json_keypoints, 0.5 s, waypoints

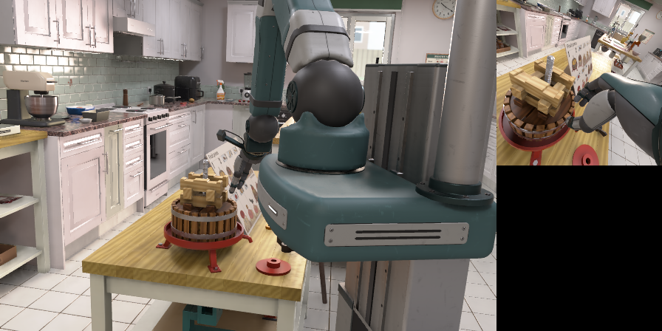R 131 -501 220, 31 -16 -94, -32 -94 6, 35, tips 15 22 124, 22 71 125, 4 72 125. Base. Camera 281 671 531, -15 -97 -21, -99 15 4
{"arm": {"points": [93.0, -481.6, 332.0, 139.6, -475.2, 218.3, 121.8, -527.0, 221.3], "thumb": [15.2, 21.7, 123.9], "index": [21.5, 71.2, 125.2], "middle": [3.9, 72.0, 125.3]}, "base": [0.0, 0.0, 0.000]}

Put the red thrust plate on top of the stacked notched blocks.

{"arm": {"points": [2.2, -438.6, 206.8, 35.1, -422.7, 89.3, 14.1, -473.3, 89.3], "thumb": [15.0, 21.8, 123.9], "middle": [3.9, 71.9, 125.4]}}
